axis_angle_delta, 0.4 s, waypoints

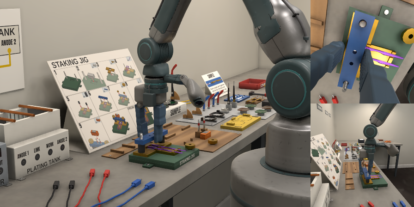R 489 71 54, 0 -1 -100, -90 -43 0, 34. Base. Camera -689 866 454, 81 -55 -21, -56 -83 -1

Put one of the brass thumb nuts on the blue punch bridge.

position: -0.1 0.0 2.5
base: 0.0 0.0 0.0
